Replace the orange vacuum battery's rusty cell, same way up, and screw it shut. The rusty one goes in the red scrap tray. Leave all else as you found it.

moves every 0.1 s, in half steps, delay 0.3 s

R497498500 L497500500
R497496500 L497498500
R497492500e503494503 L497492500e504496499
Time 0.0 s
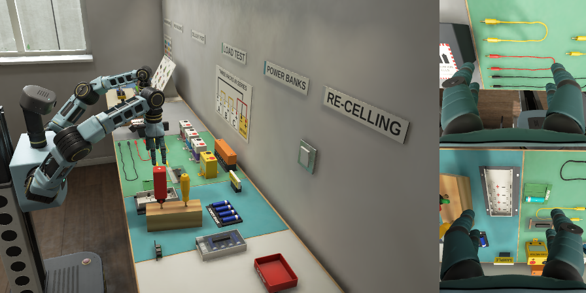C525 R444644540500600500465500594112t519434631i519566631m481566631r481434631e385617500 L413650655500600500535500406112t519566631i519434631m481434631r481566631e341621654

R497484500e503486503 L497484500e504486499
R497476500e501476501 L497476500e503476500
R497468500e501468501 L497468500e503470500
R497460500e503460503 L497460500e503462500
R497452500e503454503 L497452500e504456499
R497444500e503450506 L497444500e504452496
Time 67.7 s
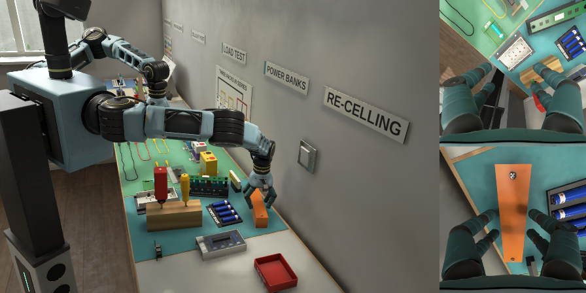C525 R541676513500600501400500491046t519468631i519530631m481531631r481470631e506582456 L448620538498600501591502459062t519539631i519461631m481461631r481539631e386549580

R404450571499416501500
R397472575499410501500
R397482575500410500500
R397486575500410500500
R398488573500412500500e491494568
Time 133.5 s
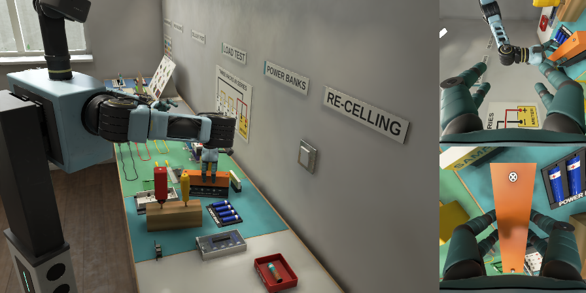C525 R495672547500600499493499400036t519474630i519527631m481526631r481474630e501593475 L454622584567500426500600500078t519547631i519453631m481453631r481547631e350597597

R503500494
R504498499
R504498501
R500498503
R497500503
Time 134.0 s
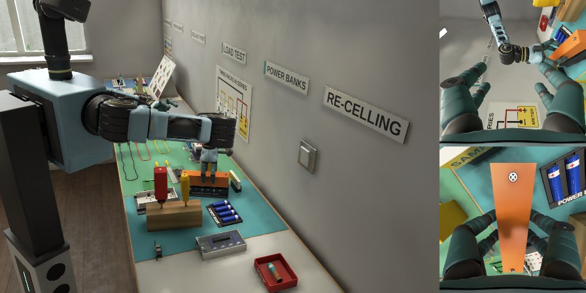C525 R495672547500600499493499400036t519474630i519527631m481526631r481474630e502593474 L454622584567500426500600500078t519547631i519453631m481453631r481547631e350597597

R494500500
R493500498
R494498494
R496498493
R502498493
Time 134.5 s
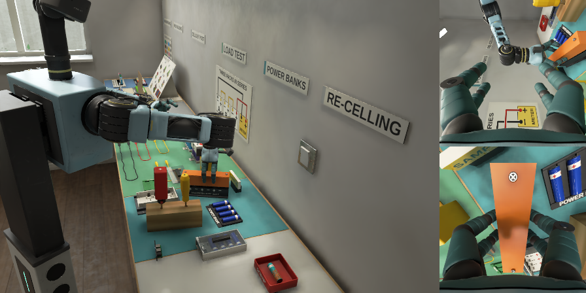C525 R495672548500600499493499400036t519474630i519527631m481526631r481474630e501593475 L454622584567500426500600500078t519547631i519453631m481453631r481547631e350597597

R503498494
R504498499
R503500500
R500500503
R497500503
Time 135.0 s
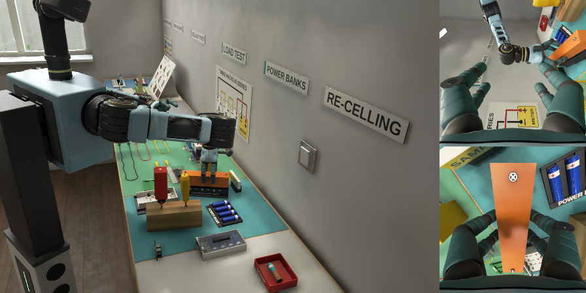C525 R495672547500600499493499400036t519474630i519527631m481526631r481474630e502593475 L454622584567500426500600500078t519547631i519453631m481453631r481547631e350597597

R496498501
R493498498
R494498494
R496498493
R500498492
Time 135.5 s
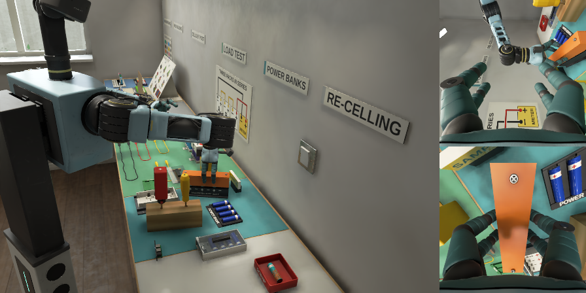C525 R495672547500600499493499400036t519474630i519527631m481526631r481474630e501593475 L454622584567500426500600500078t519547631i519453631m481453631r481547631e350597597

R503500494
R504500499
R504500501
R500498503
R497498503
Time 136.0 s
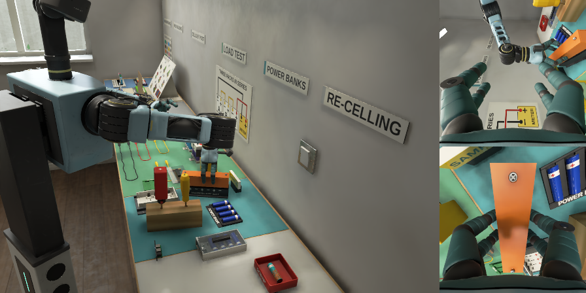C525 R495672547500600499493499400036t519474630i519527631m481526631r481474630e502593474 L454622584567500426500600500078t519547631i519453631m481453631r481547631e350597597

R493498501
R493498498
R494498494
hold
R502500493
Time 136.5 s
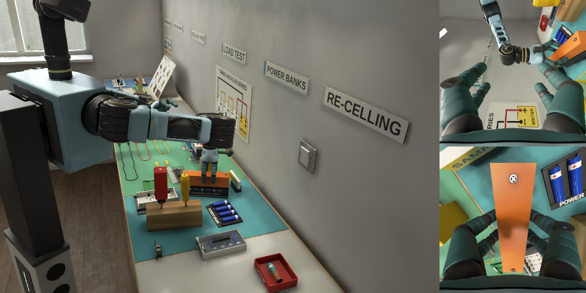C525 R495672547500600499493499400036t519474630i519527631m481526631r481474630e501593475 L454622584567500426500600500078t519547631i519453631m481453631r481547631e350597597

R503500494
hold
R499498501
hold
R499500501
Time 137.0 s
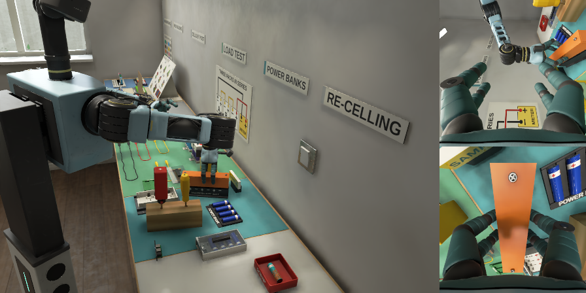C525 R495672547500600499493499400036t519474630i519527631m481526631r481474630e502593475 L454622584567500426500600500078t519547631i519453631m481453631r481547631e350597597

hold
hold
hold
hold
hold
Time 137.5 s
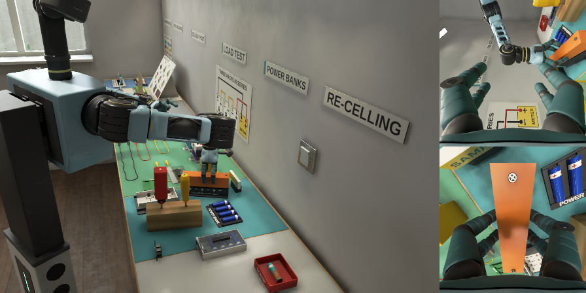C525 R495673547500600499493499400036t519474630i519527631m481527631r481474630e501593475 L454622584567500426500600500078t519547631i519453631m481453631r481547631e350597597

hold
hold
hold
hold
hold
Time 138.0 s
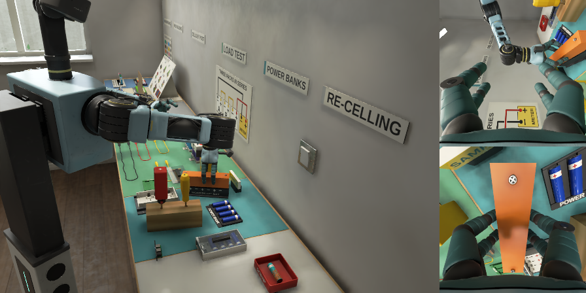C525 R495673547500600499493499400036t519474630i519527631m481527631r481474630e501593475 L454622584567500426500600500078t519547631i519453631m481453631r481547631e350597597

hold
hold
hold
hold
hold
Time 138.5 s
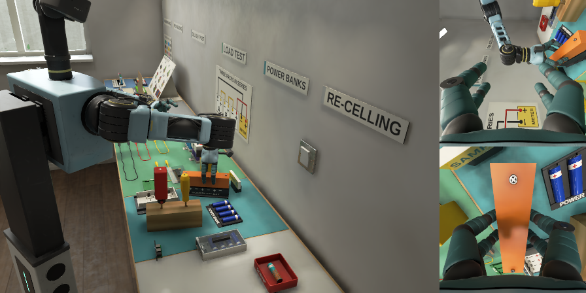C525 R495673547500600499493499400036t519474630i519527631m481527631r481474630e501593475 L454622584567500426500600500078t519547631i519453631m481453631r481547631e350597597

hold
hold
R499500499
R499504499
R499506499501500501500
